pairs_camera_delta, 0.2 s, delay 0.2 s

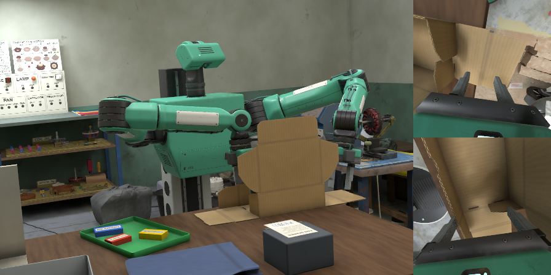R 120 155 1681, 11 99 4, 30 0 -96, 110. L 427 153 1751, -11 99 -4, 92 12 36, 54. Base. Camera 472, -6 -99 -14

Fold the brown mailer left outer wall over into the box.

R: position x=+0 y=+9 z=+1 rotation rx=+2.0 ry=-0.6 rz=+0.9 grip=+1 | L: position x=+89 y=+12 z=+53 rotation rx=+5.3 ry=+1.0 rz=+2.7 | base forward=+0 left=+0 turn_left=+0.0
